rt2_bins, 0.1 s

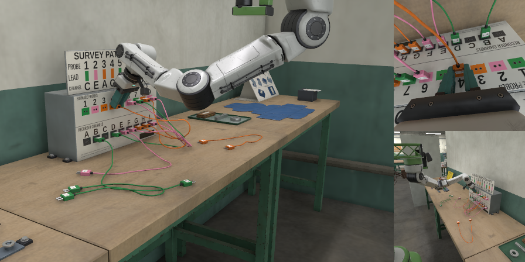R 992 97 187, 57 1 -82, -1 100 0, 24. Base. Camera -17 1195 449, 50 -83 -24, -86 -52 2

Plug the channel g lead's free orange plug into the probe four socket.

0 128 128 128 128 128 128 150 128 128 128
